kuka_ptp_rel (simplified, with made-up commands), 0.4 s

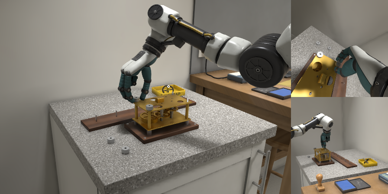R joints 41 23 68 50 -92 -57, 575 -329 974, 0 -1 -100, 58 82 -1, 21, tips 15 29 124, 24 65 125, 7 66 126, -10 40 66, -21 39 59. Torso joints 440. Base. Camera 200 306 1227, 45 -83 -32, -88 -48 0

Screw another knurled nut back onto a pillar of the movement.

PTP_REL {A1 14.44, A2 -2.54, A3 -25.36, A4 -3.62, A5 -6.77, A6 -27.76}
GRIP(10.7)
SET_thumb({thumb_x 0.0, thumb_y 5.1, thumb_z 0.0})
SET_index({index_x 0.1, index_y -4.7, index_z 0.1})
SET_middle({middle_x 0.0, middle_y -6.4, middle_z 0.0})
SET_little({little_x -0.1, little_y -0.1, little_z 1.0})
